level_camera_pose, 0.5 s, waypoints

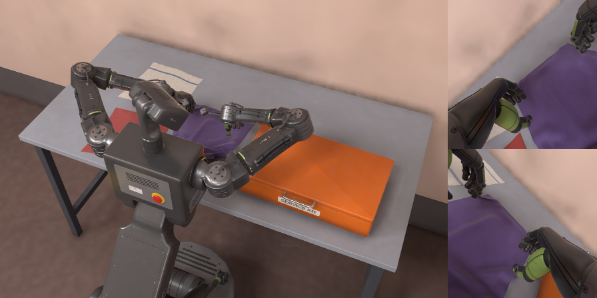R -5 1496 1462, -3 100 2, 23 -1 97, 36, tips 15 21 124, 21 73 125, 4 72 125, -13 72 122, -28 75 109. L -189 1497 1562, 5 100 -2, -57 1 -82, 37, tips 15 -21 124, 21 -73 125, 4 -73 125, -13 -73 122, -28 -75 109. Base. Camera 1562, -2 74 67, 100 2 0
R499874616497600502523499597036t500500500i500500500m500500500r500500500l500500500 L453874640505600498443501418037t500500500i500500500m500500500r500500500l500500500 B500500500

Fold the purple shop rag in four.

R498886613497600501521499598037i500500501 L452886639505600498446501416037i500500501r500499500l500501500
